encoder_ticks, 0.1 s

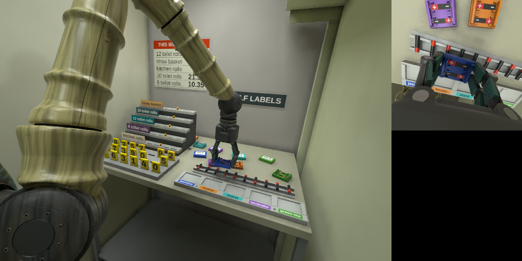R joints 156 7 -60 121 25 -44 -39, 384 -664 922, 0 0 -100, -63 -77 0, 65. Torso joints 467. Camera -212 -368 1249, 92 -26 -30, -26 -96 4
3827,2129,1361,3423,2333,1552,1609,65,467

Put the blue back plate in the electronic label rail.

3841,2080,1389,3481,2349,1562,1625,55,466
